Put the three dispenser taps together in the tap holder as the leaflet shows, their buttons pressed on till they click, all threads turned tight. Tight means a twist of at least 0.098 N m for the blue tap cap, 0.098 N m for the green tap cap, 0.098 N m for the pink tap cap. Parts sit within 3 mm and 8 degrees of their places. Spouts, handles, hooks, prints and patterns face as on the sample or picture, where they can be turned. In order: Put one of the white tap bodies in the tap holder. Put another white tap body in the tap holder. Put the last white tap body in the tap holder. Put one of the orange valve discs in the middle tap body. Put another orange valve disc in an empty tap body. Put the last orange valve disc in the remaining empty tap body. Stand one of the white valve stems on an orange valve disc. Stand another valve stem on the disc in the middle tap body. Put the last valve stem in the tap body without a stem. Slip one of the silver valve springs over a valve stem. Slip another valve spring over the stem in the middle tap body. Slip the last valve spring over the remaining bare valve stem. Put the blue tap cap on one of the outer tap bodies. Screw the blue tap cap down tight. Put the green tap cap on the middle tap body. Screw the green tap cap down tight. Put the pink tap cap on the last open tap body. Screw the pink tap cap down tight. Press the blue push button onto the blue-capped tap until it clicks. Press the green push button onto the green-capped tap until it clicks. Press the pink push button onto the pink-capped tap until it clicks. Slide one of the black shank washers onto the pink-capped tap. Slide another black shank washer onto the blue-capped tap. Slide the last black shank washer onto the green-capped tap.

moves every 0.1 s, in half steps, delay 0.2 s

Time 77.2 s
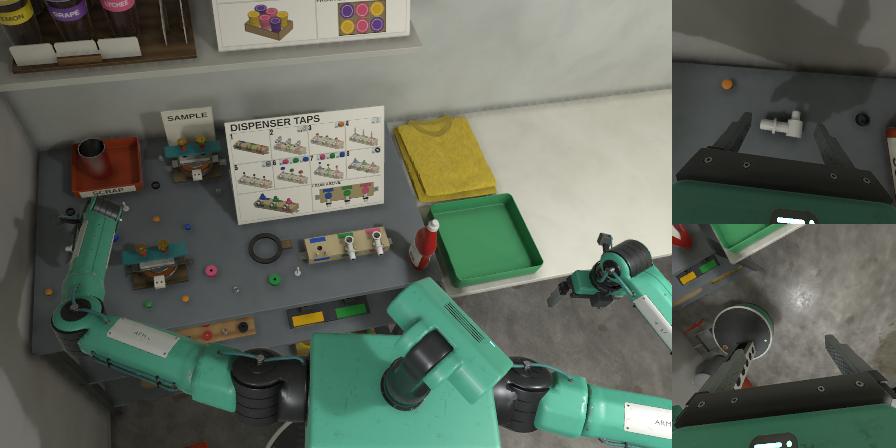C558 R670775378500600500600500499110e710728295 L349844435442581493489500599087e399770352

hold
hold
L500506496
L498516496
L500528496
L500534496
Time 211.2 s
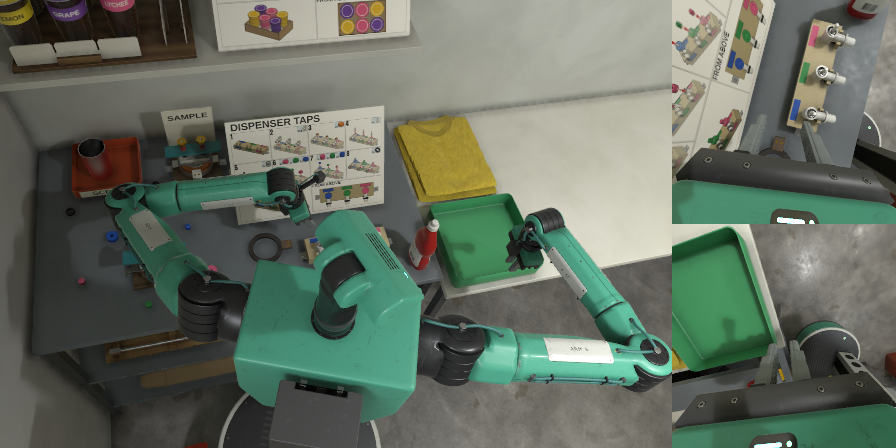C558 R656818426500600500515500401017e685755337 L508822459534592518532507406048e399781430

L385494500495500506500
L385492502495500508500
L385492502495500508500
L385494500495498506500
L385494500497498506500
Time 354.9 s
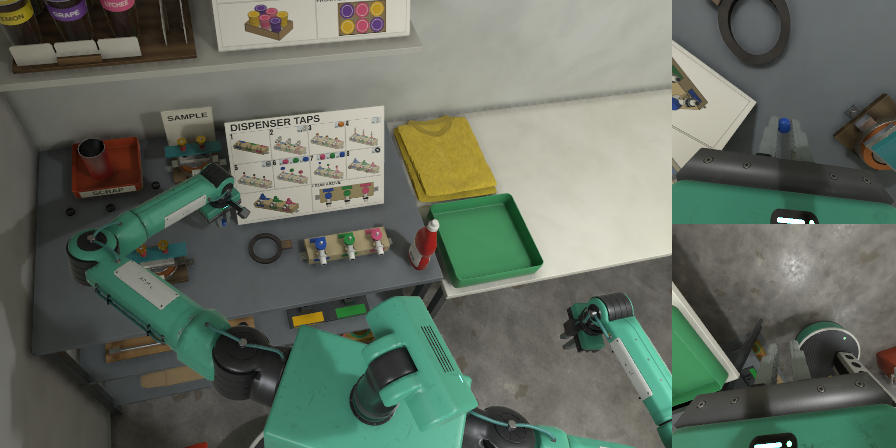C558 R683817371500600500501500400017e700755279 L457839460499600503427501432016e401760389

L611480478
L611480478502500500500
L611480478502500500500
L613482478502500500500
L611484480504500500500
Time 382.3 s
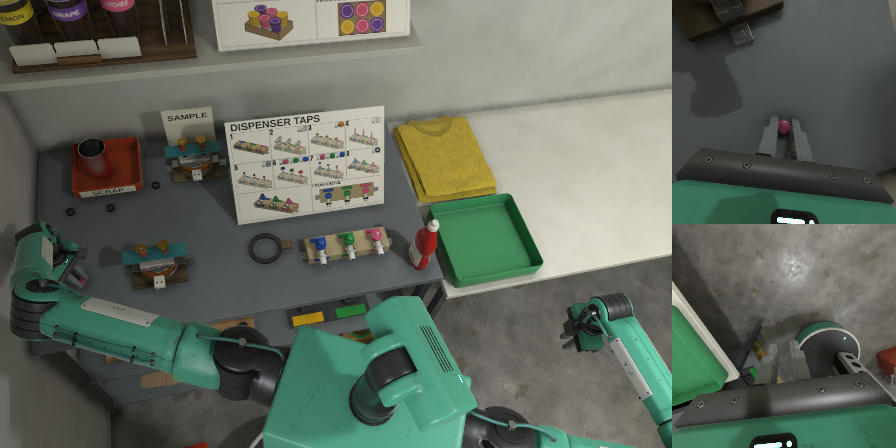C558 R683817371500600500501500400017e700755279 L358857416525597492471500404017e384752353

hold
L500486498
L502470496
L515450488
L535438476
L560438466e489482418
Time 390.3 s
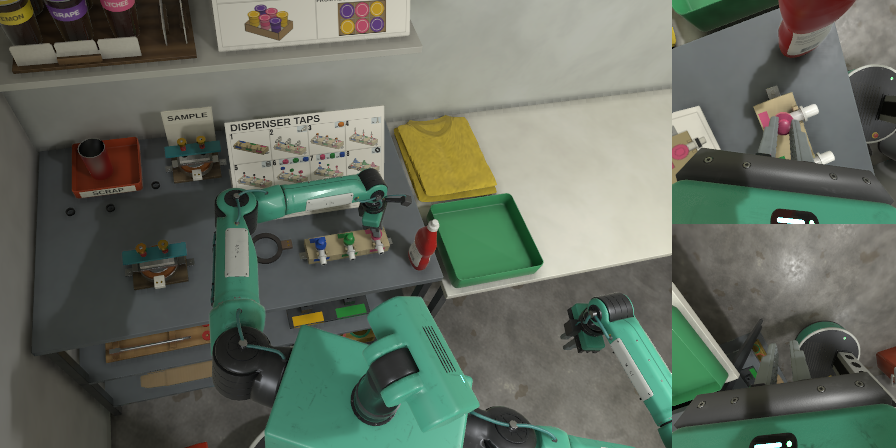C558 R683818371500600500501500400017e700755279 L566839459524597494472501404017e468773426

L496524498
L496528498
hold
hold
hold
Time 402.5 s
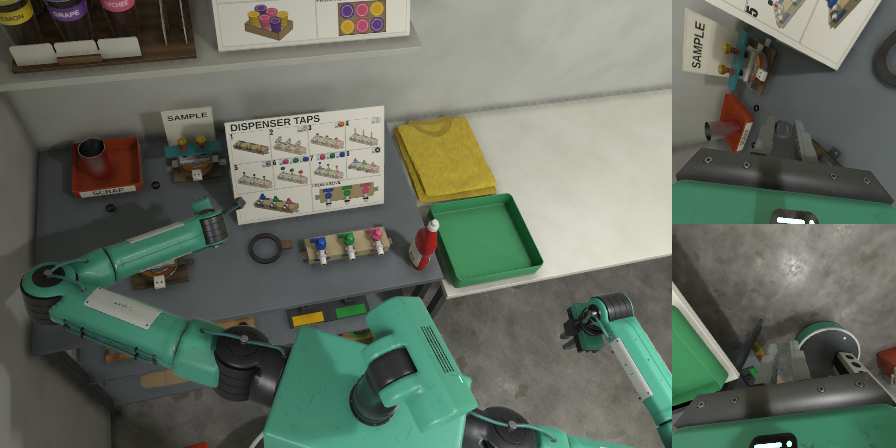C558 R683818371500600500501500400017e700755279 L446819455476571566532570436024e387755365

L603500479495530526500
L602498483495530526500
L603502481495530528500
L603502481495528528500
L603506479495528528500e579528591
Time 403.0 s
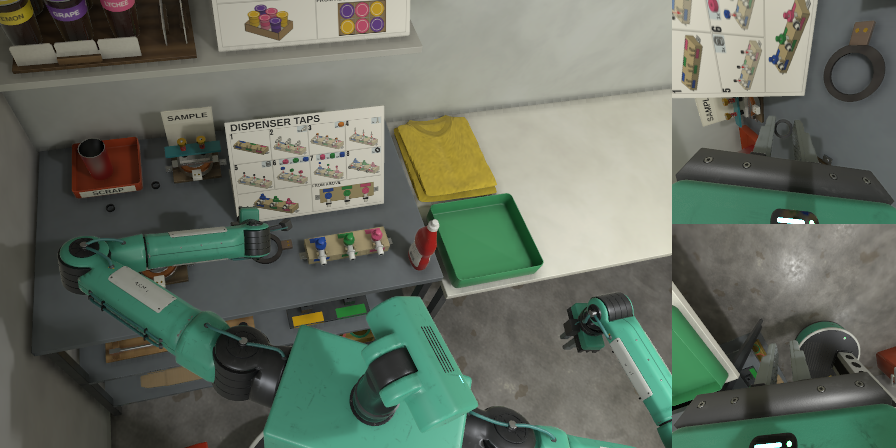C558 R683818371500600500501500400017e700755279 L474818451477569569497570429024e399762386

L603506481497528528500e587522590
L602506483497528528500
L603508481495528528500
L603510481495528528500e607514574
L603512481497528528500e618488575
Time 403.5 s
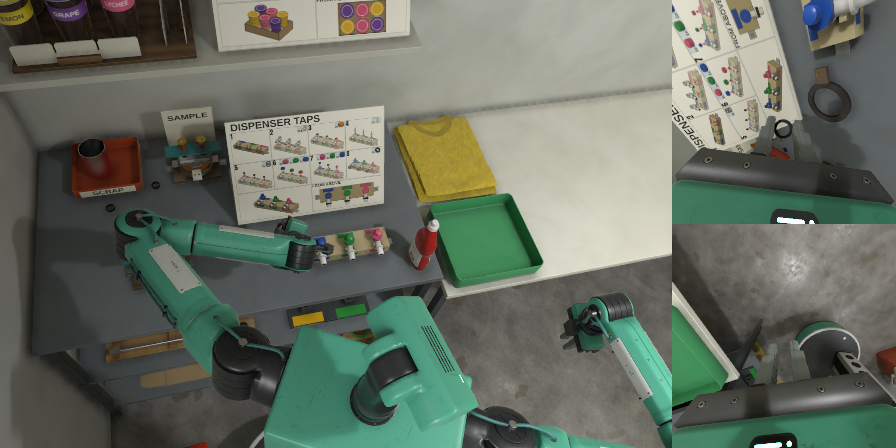C558 R683818371500600500501500400017e700755279 L501820446478566572462562431024e422768408

L602512483497528528500e631458575
L602514483495526530500e643436570
L600516483495526530500e651428557
L598518483495526530500e657434539
L598520483495526528500e646460522
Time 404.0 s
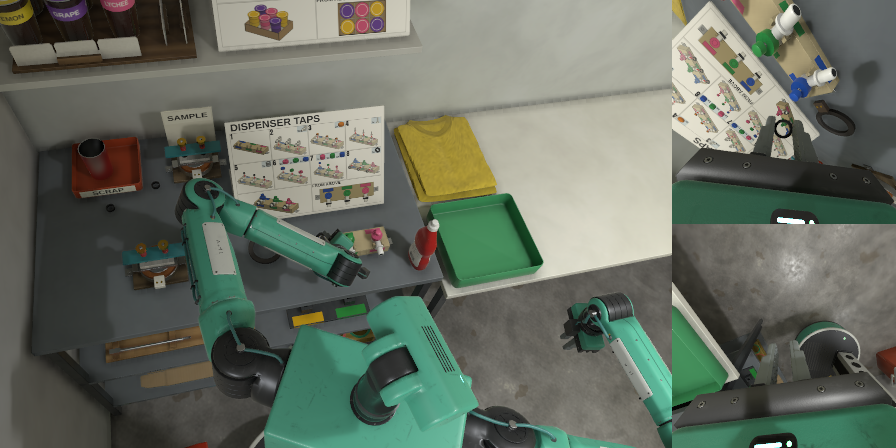C558 R683818371500600500501500400017e700755279 L529824442479563575431545443024e457758426

L598524485497526528500
L596530486497526530500
L596532488495526530500
L594534490495524528500
L581536493497522526500
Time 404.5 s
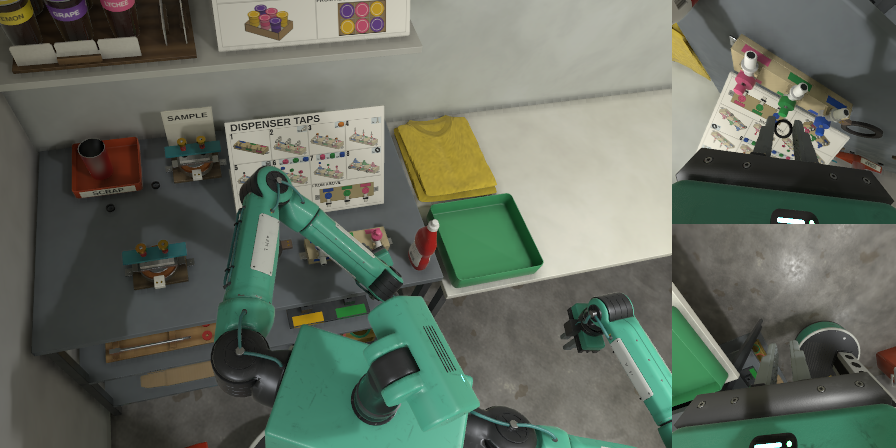C558 R683818371500600500501500400017e700755279 L555832439479560578411521460024e492754429

L563534495498518522500
L534522498499512512500
L510508499
hold
hold
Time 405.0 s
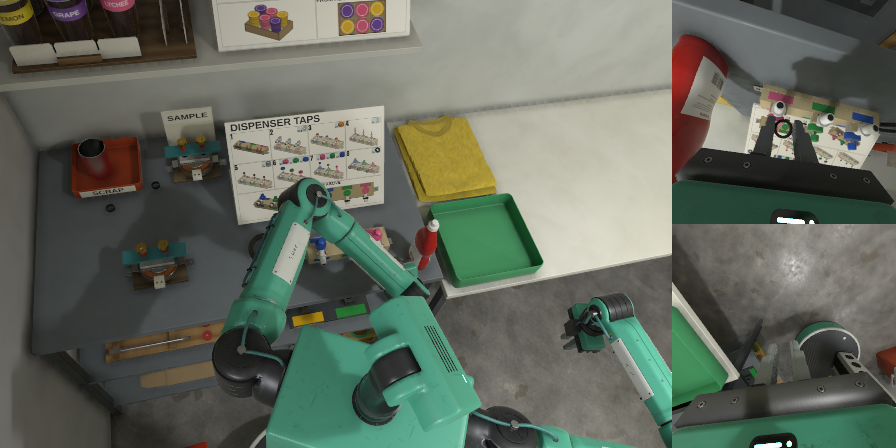C558 R683818371500600500501500400017e700755279 L570839438480558579404506472024e507758426

hold
hold
hold
L494498499
hold
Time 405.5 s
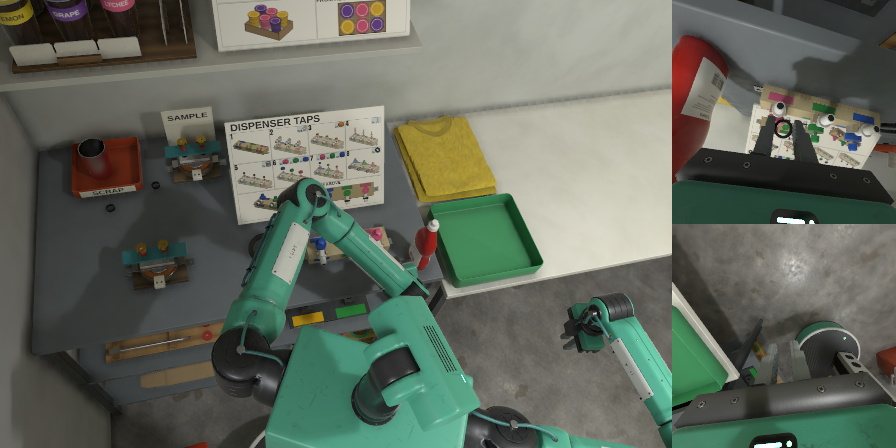C558 R683818371500600500501500400017e700755279 L570839438481558579404506472024e507758426

hold
hold
L508512501499504506500
L516522504499506510500
L512522503499506508500
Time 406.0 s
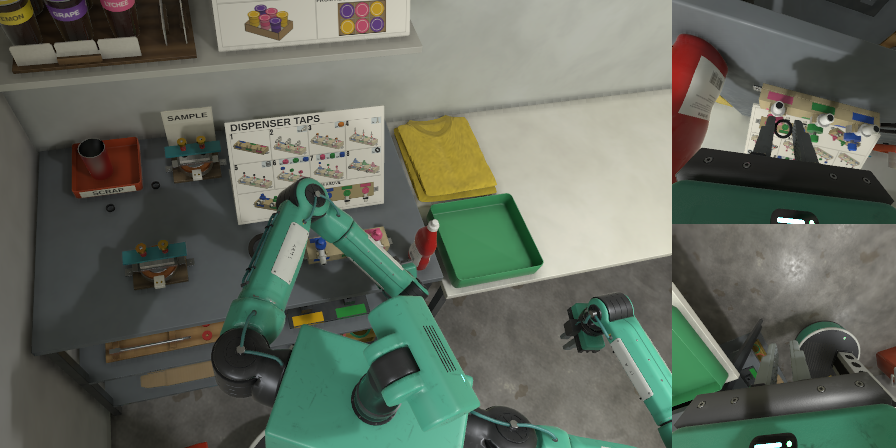C558 R683818371500600500501500400017e700755279 L570840438480558579404505473024e508758426

L504514502500504504500
L498506502
hold
hold
hold
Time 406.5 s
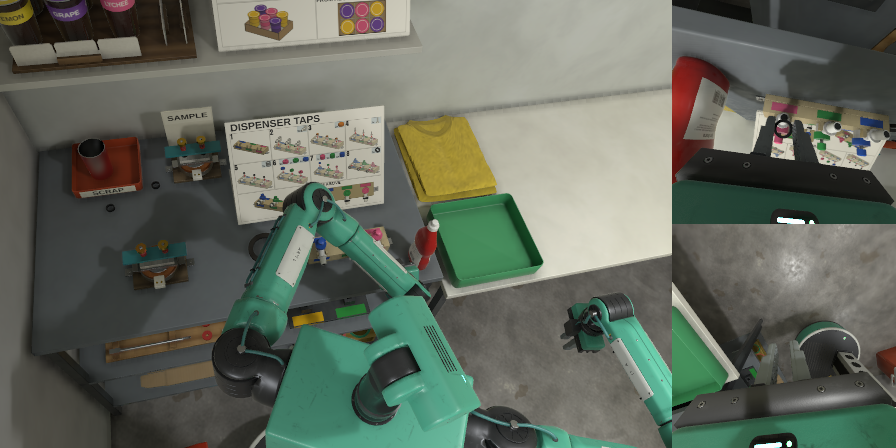C558 R683818371500600500501500400017e700755279 L572843439480557580403500476024e511760425

L498500498
L498502500502500500500
L498506500504500500500
L496508502504500500500
L496510502506500501500
L498508502506500501500
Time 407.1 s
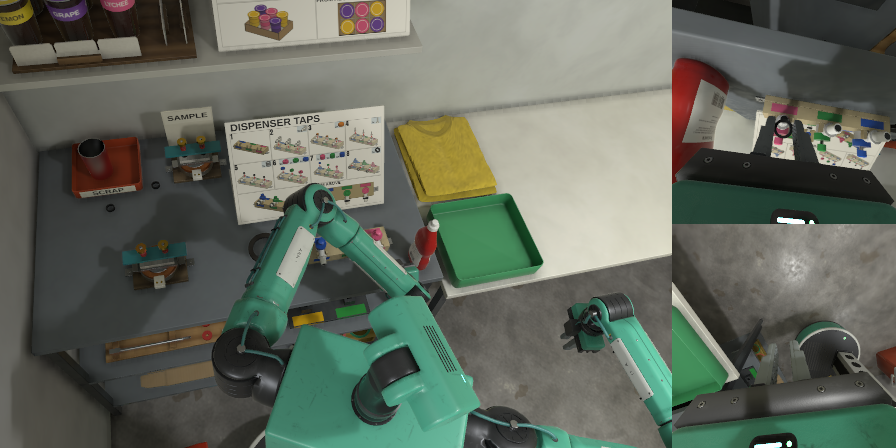C558 R683818371500600500501500400017e700755279 L571845440480556581403500476024e512761424

L498508502506500501500
L498506504504498502500
L496508504504498502500
L495506506504500500500
L495506508504500500500
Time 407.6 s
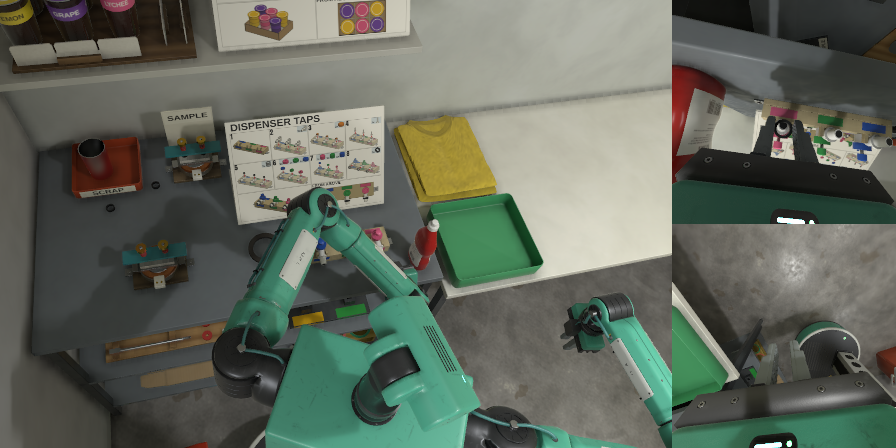C558 R683818371500600500501500400017e700755279 L571847441478552583403500475024e514763423

L495502508
L495500508
L495498510
L495498511
L495498510
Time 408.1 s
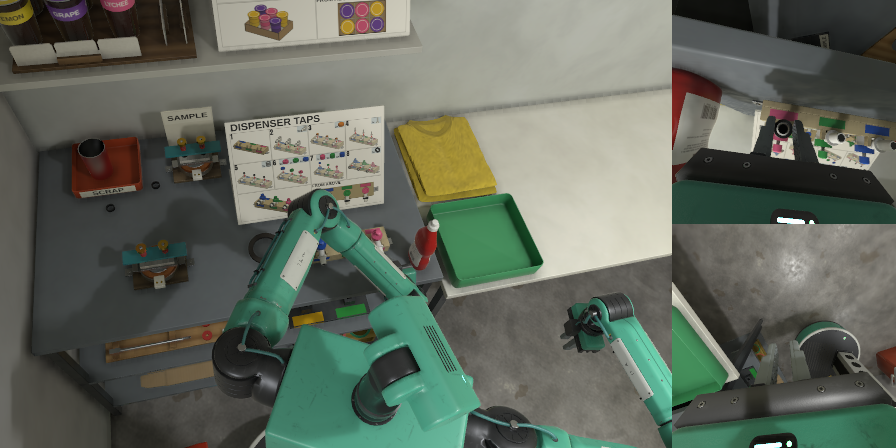C558 R683818371500600500501500400017e700755279 L571848443478550584403500475024e514764423

L495496510
L493498511498500498500
L493498513494500497500
L493500513492502497500
L493500513492502497500
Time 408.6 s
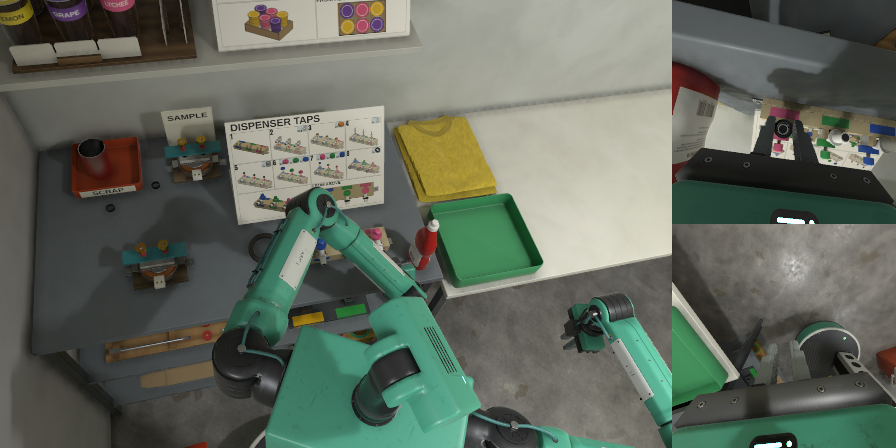C558 R683818371500600500501500400017e700755279 L570848445479552583403500475024e512762424

L493500513494500499500
L493500513494500499500
L494500513
L492500515
L492500515498500500500
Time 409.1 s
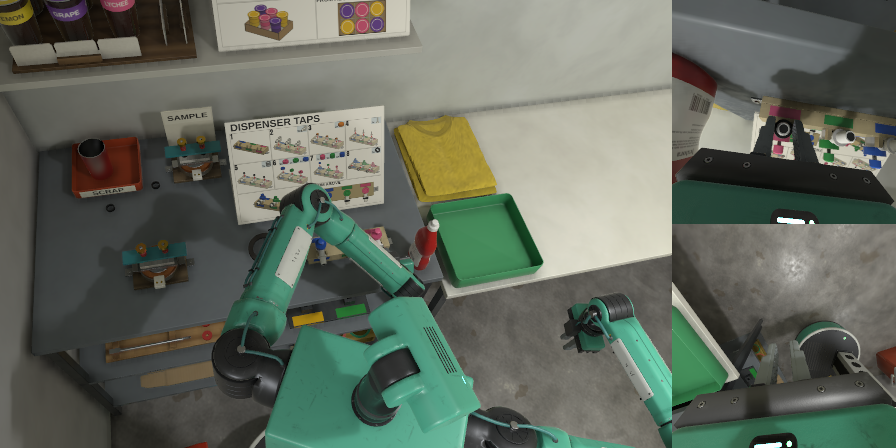C558 R683818371500600500501500400017e700755279 L569847448480556581403500476024e508761425

L492500515
L492500519
L492500521
L492500521
hold
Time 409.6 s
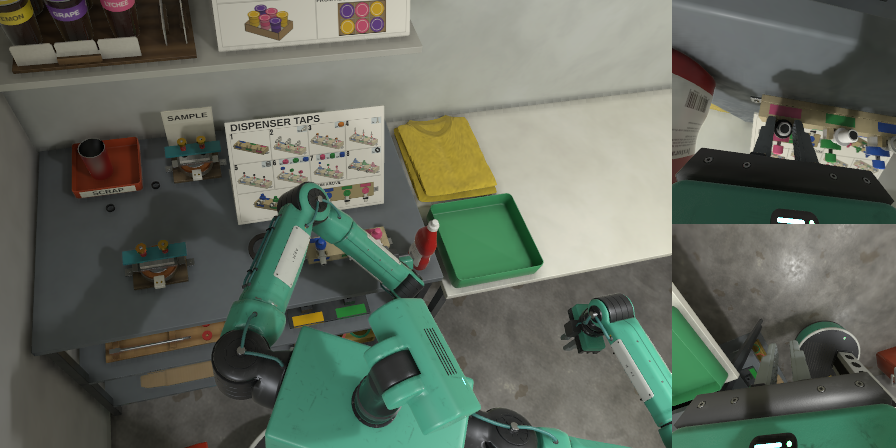C558 R683818370500600500501500400017e700755279 L569847449480557580403500476024e507760426

L492502521
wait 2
L494502513504500500500
L495502506506500501500
L498502502506500501500
L496500502504500500510
L496500502502500500509
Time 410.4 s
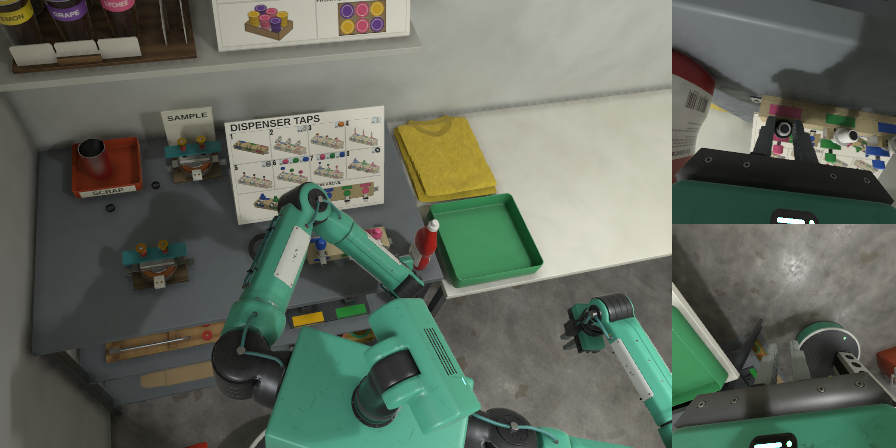C558 R683818371500600500501500400017e700755280 L569847449480556581403500476024e508761425

hold
hold
hold
hold
hold
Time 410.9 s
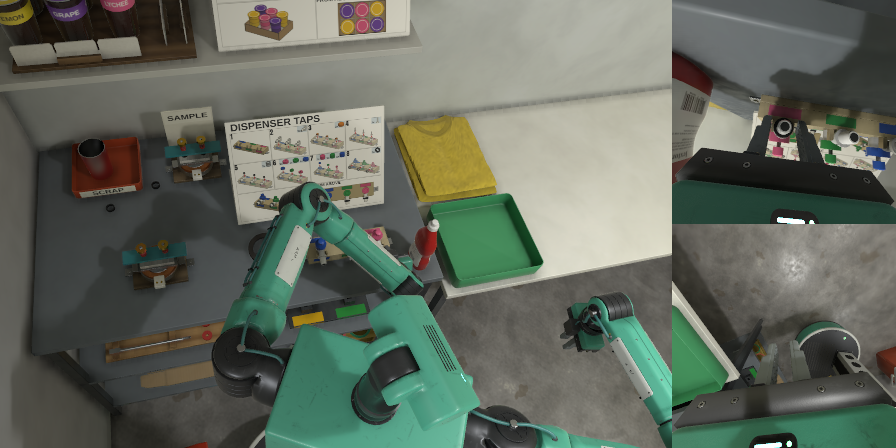C558 R683818371500600500501500400017e700755279 L569847449480555581403500476034e508761425

hold
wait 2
L498486502
L497474506498500498500
L495468510
L493470511498500500500
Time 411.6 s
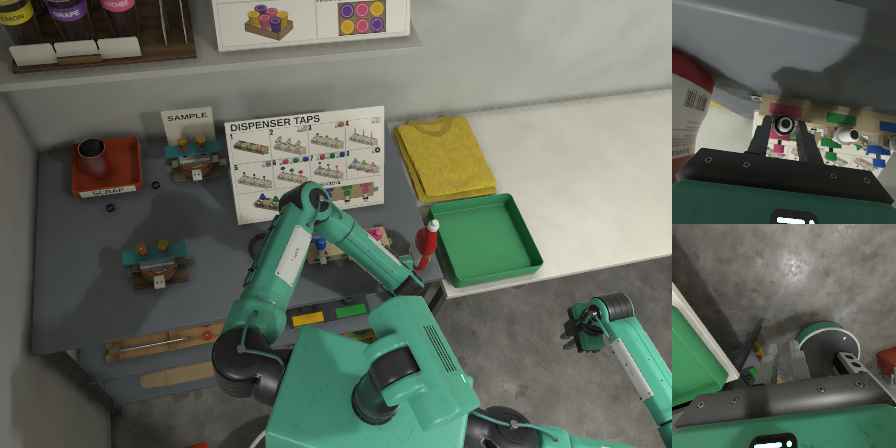C558 R683818371500600500501500400017e700755279 L569845450480555581403500476033e508759426

L495476511498500500500
L495484510498500500482
L495492510
L495498511
L495502511
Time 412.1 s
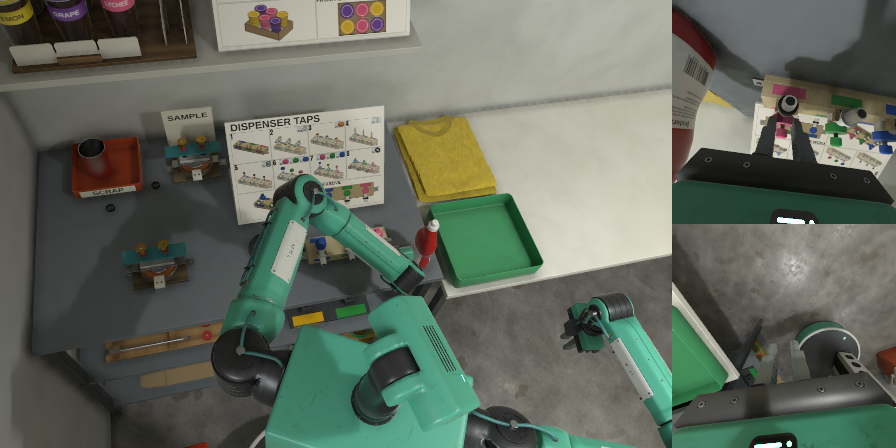C558 R683818371500600500501500400017e700755279 L568840453481557580403500476015e505755427

L495504511
L495502510
L495500508
hold
hold
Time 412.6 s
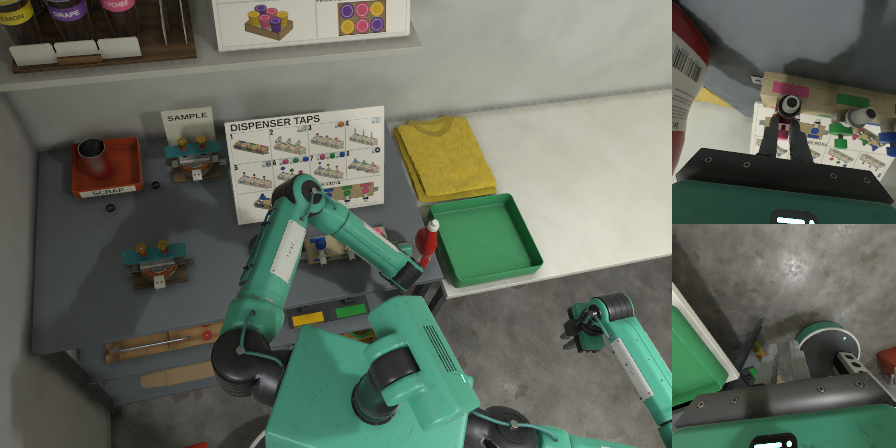C558 R683818371500600500501500400017e700755279 L567841456480557580403500476015e504755427

L498498496
L499498492
hold
hold
hold
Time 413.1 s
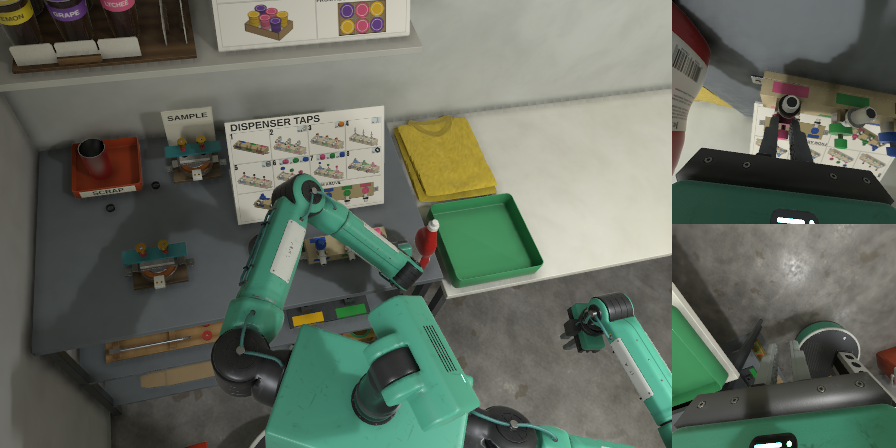C558 R683818371500600500501500400017e700755279 L568841455480557580403500476015e504755427

L499490490
L500482482500498498500
L494466481501492490500
L481454488500484482525
L464446498501478474500
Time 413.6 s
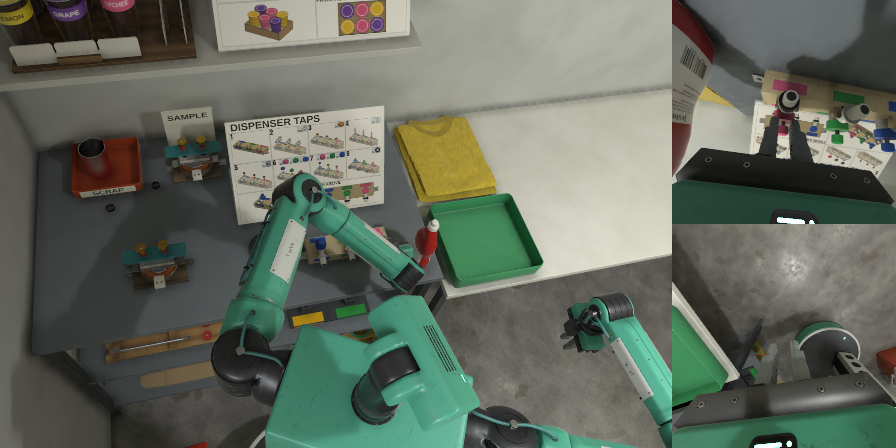C558 R683818371500600500501500400017e700755279 L568837453480557580403503474015e504753427

L447448506503476470500
L436454511503474470500e422490510
L432462513503474470500
L430466514503472472500
L428468516505472472500
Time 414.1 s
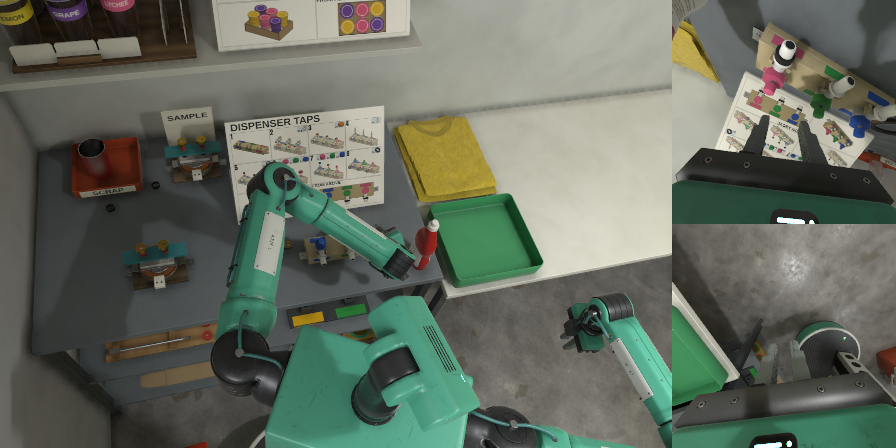C558 R683818371500600500501500400017e700755279 L555825454479561576415527455040e485749429

L428472518505472472500
L428476518505474472500
L427480520505472472500
L425482520505472472500
L426484518503472472500
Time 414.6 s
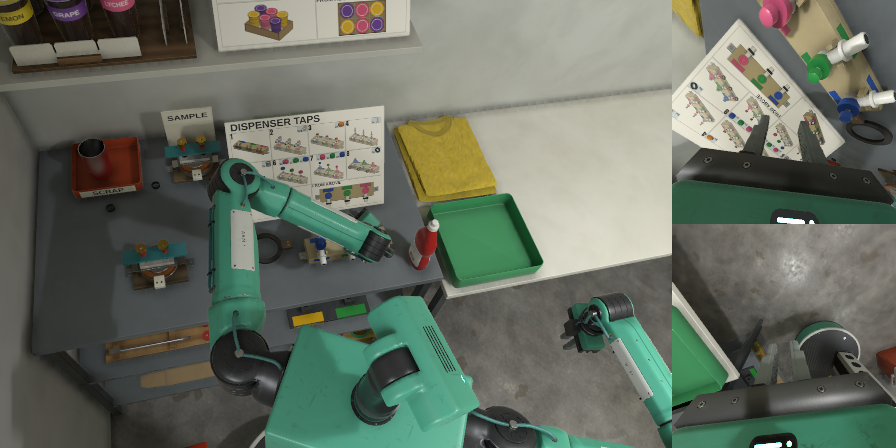C558 R683818371500600500501500400017e700755279 L536819459476564573438548438040e464748428

L426484518505472472500
L425486520505472472500
L425488522505470474500
L425488522505470474500
L425490520507470475500
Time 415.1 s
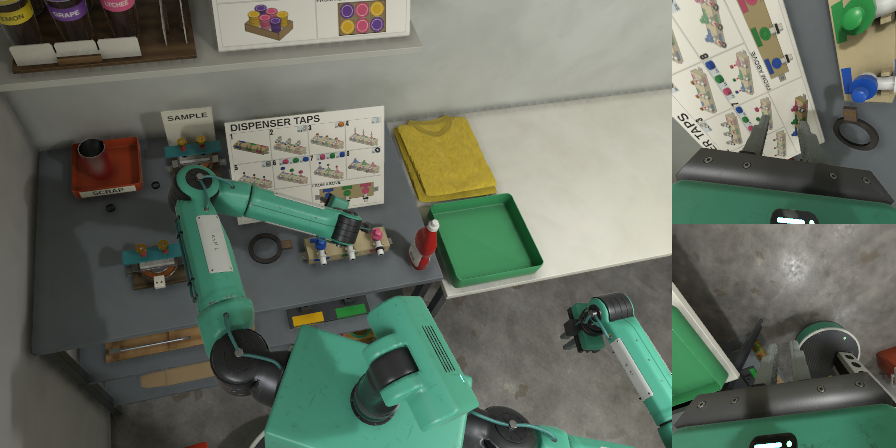C558 R683818371500600500501500400017e700755279 L517815465474567569470562428040e443750422

L423492520507470475500
L423494520505470474500
L425494522505470474500e443504466
L425494522507470477500e449500466
L425496522507470477500e453500467
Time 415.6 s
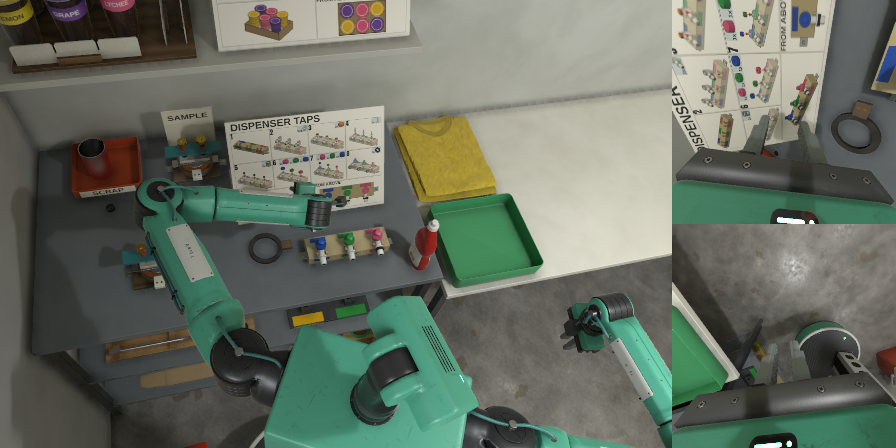C558 R683818371500600500501500400017e700755279 L497813471472571565506569428040e425752413

L425498520507468477500
L425498520507468477500
L425500520509468477500
L425502522509470477500
L425502522508468479500
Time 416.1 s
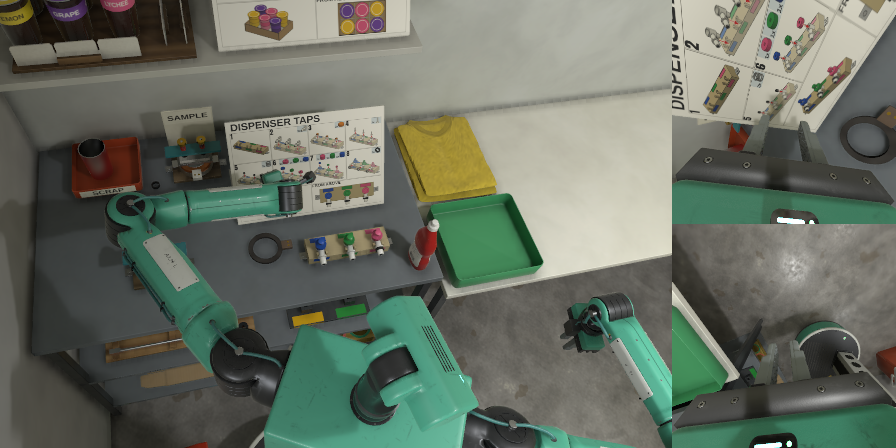C558 R683818371500600500501500400017e700755279 L478813477469573561540568439040e413753403

L425502522506468479500
L427504522506468479500
L425506520508468479500
L427506520508468479500e480498478
L425508520508468479500
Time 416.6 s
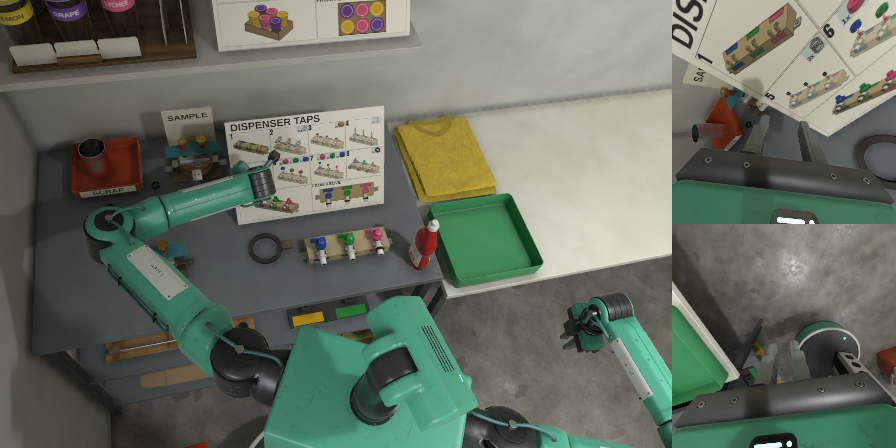C558 R683818371500600500501500400017e700755279 L459815483467575557568561459040e405755395

L427508522510468481500
L427512520510466481500
L427512520508466481500
L427512522508466481500
L427514522510468481500
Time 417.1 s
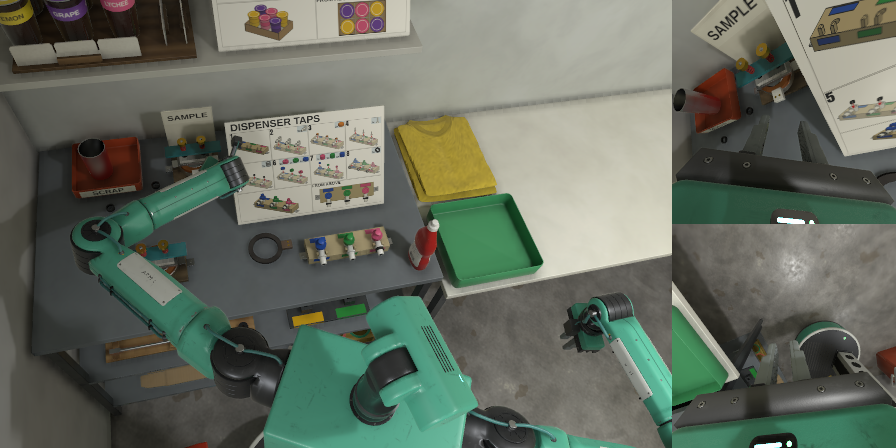C558 R683818371500600500501500400017e700755279 L439818489464577552586549487040e401755389

L427518520510466481500
L429518520510466483500
L431520521510466483500
L431522521510466483500e504502504
L430524518510466483500
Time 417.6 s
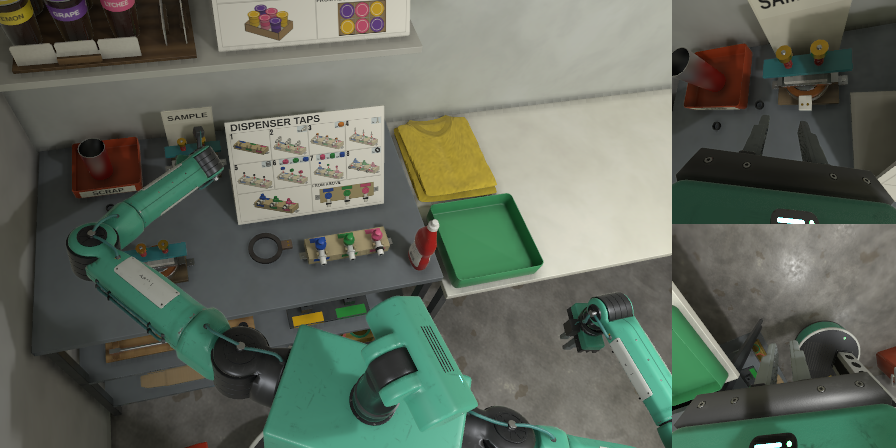C558 R683817371500600500501500400017e700755279 L421823495462579548593533518040e400757388

L432526519512466485500
L434532519512466485500
L442532518510468485500
L463520510507480491500
hold
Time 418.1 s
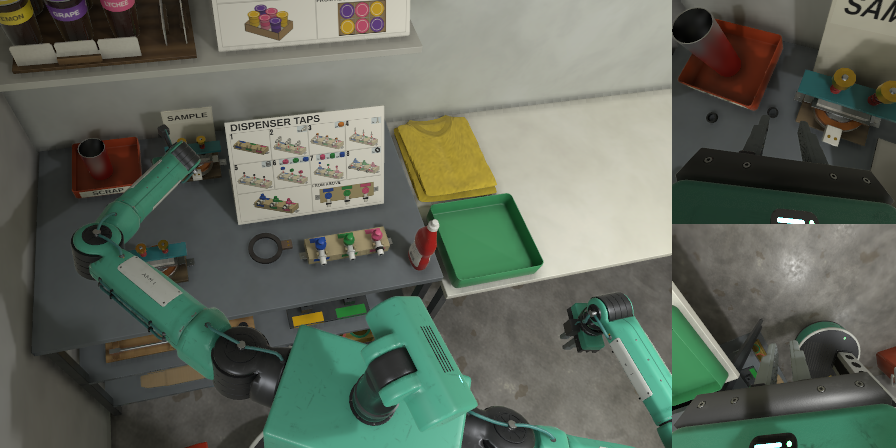C558 R683817371500600500501500400017e700755279 L403831500460581543586517548040e402760390

hold
L502496496500500500500
hold
L496502500500498500500
L477520506505486494500
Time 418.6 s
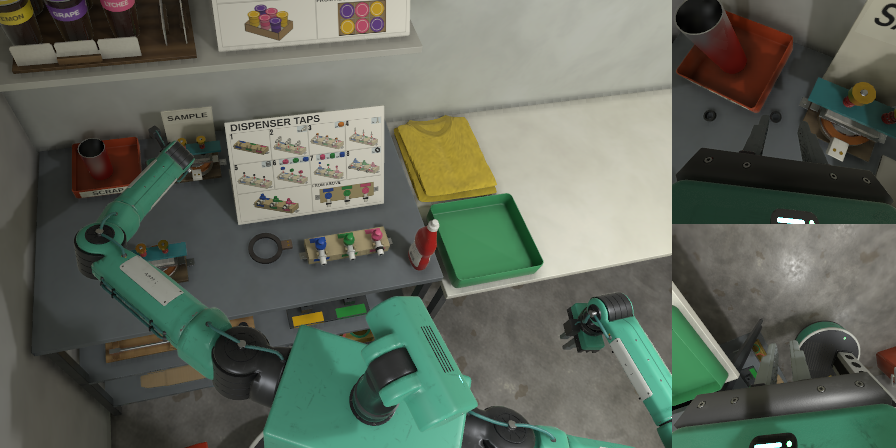C558 R683817371500600500501500400017e700755279 L402832500460581543584515552040e402760390

L458538512509474489500
L457546511509470487500
L469544509509474489500
L481536504507480493500
L490528501505484494500
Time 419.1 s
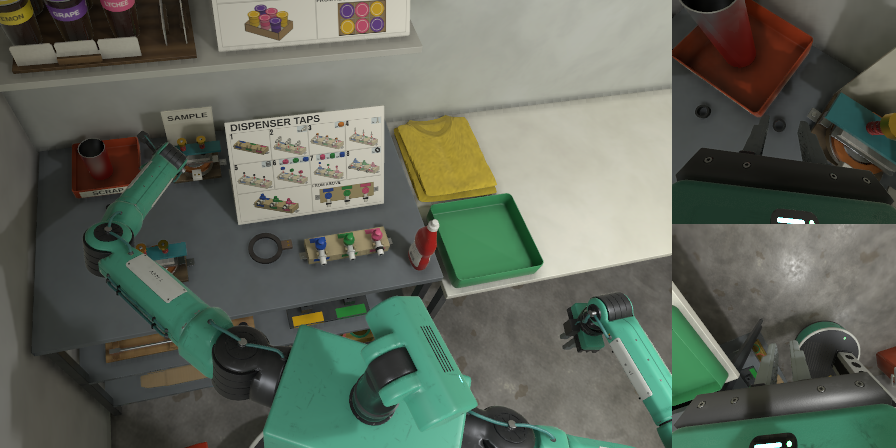C558 R683817371500600500501500400017e700755279 L393841503458582540574505567040e405764394

L496518498504490496500
L500510498502494498500
hold
hold
hold
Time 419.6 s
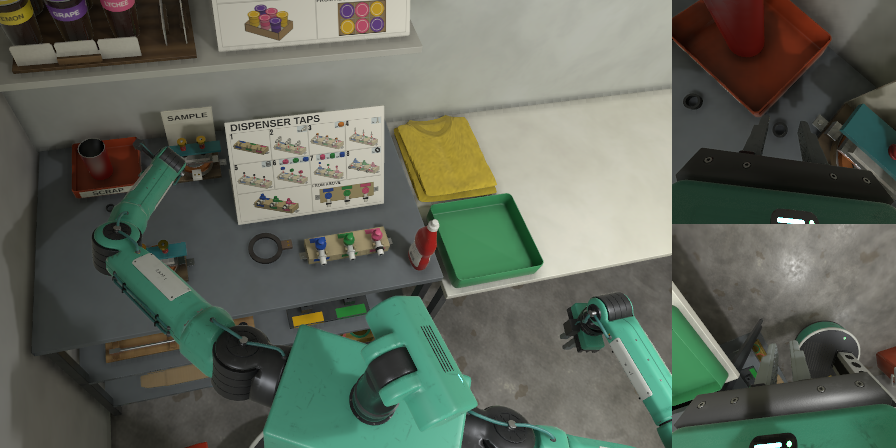C558 R683817371500600500501500400017e700755279 L392846503457582538568501574040e407767396

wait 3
L500496496
hold
hold
L500498498
L500500498
L500506498
L498514496
L496524496
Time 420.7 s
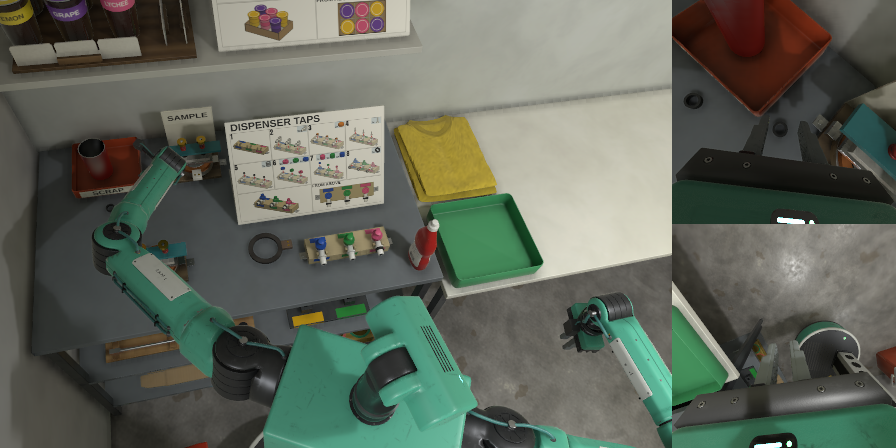C558 R683817371500600500501500400017e700755279 L392846503457582538568501574040e407767396

L496530496
L500528498e515508514
L500522498
L500514498
L500512498
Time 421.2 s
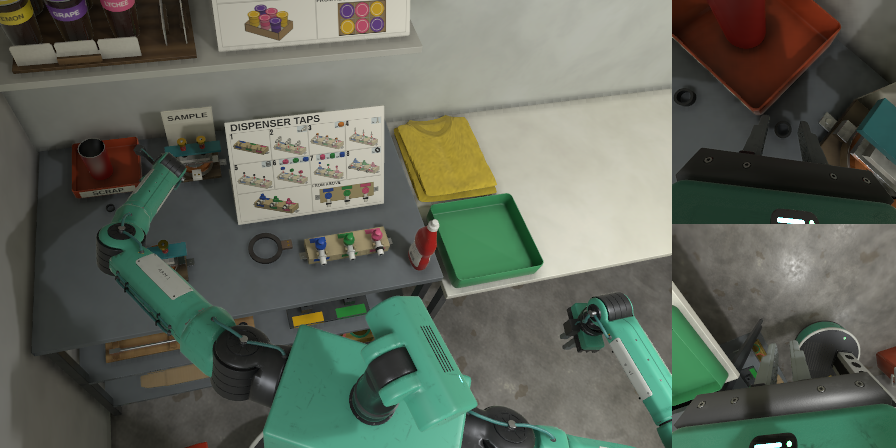C558 R683817371500600500501500400017e700755279 L392853503457582538568501574040e409769397

L500506498
L500504498
hold
hold
L500498498502500498475
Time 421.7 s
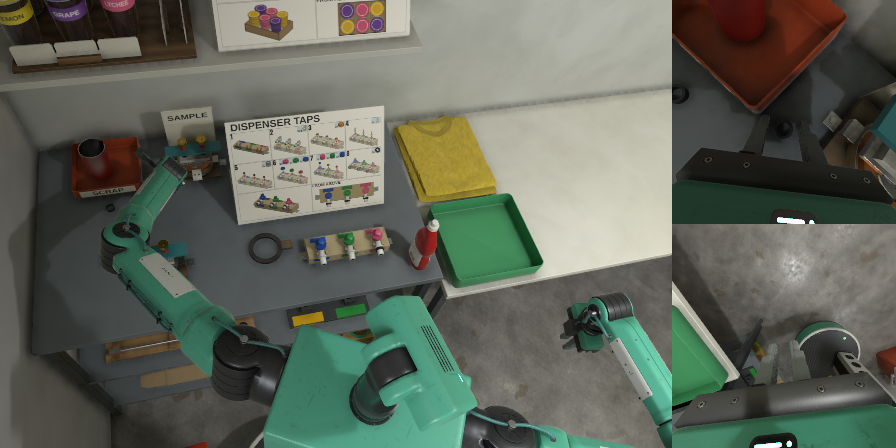C558 R683817371500600500501500400017e700755279 L392856503457582538568501574040e410770398

hold
L498498496500500500500
L500496498
hold
hold
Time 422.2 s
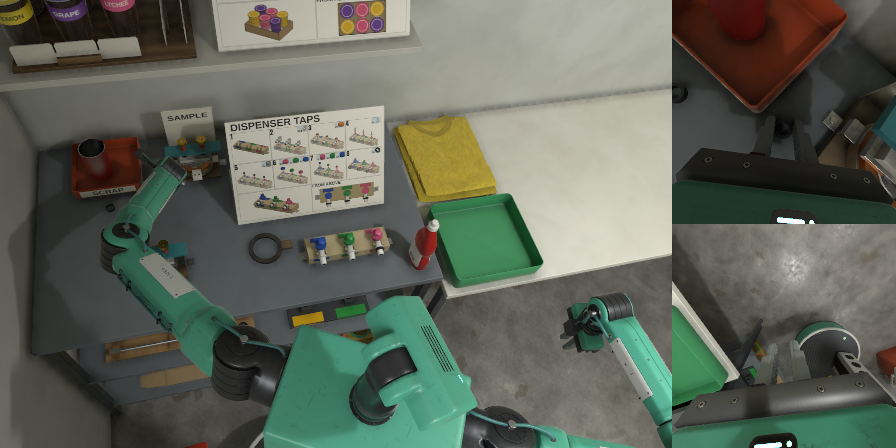C558 R683817371500600500501500400017e700755279 L392856503458582539568500574025e410770398

hold
L500486498
L500474496500502500500
L505462492498510504500
L513458489493520509500
L528456483491528511500
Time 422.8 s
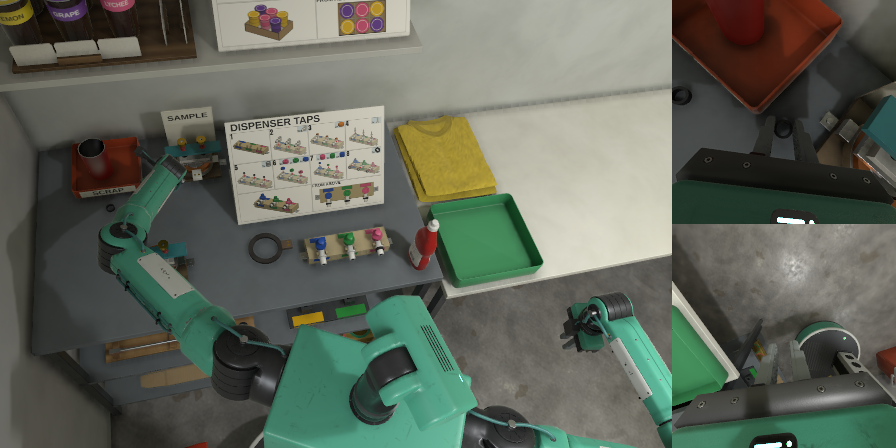C558 R683818371500600500501500400017e700755279 L392852503458582539570501572025e408768396

L539462474491534513500
L545466471491536513500
L548472469488534515500
L550476469488534515500
L552480467490534515500
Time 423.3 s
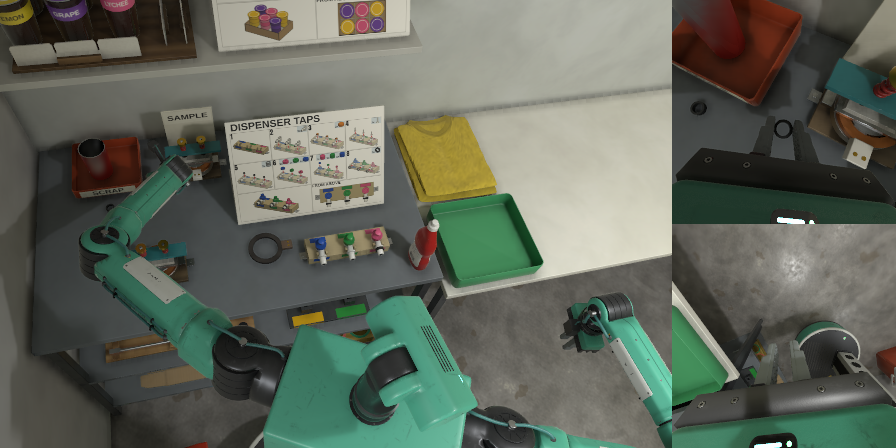C558 R683817371500600500501500400017e700755279 L402842497460581544586516548025e401762389

L552484467490534515500
L554484468490534515500
L554486468490534515500
L552486467490534517500
L552488465490534517500e495490493
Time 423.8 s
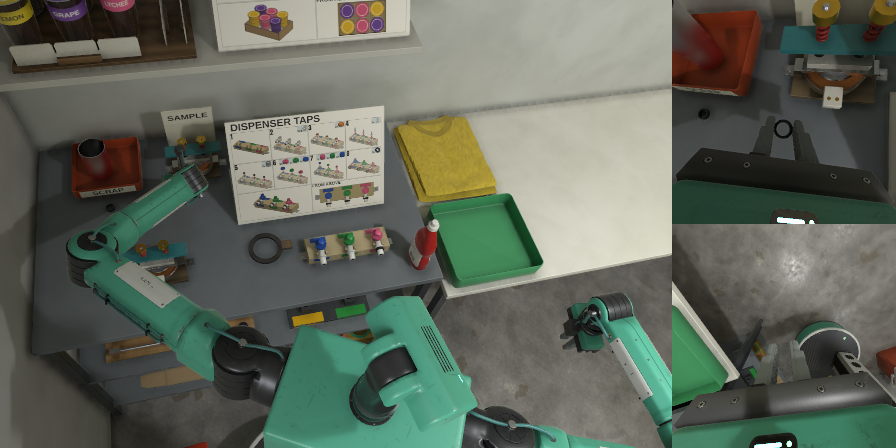C558 R683817371500600500501500400017e700755279 L416838489463579548593532517025e398760385

L554490468492534517500e496490496
L554490468492534517500e498494498
L554492466492534517500e500498500
L552492467492532517500
L552492467492532519500
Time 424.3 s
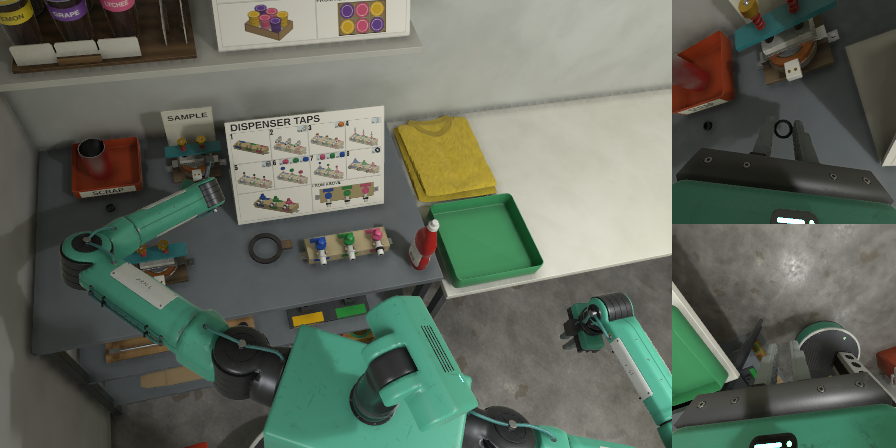C558 R683818371500600500501500400017e700755279 L430836481466578553587547486025e396758383

L554492468492532519500
L554492468494534519500
L554494466494534519500
L552494465494532521500
L554496468494532521500
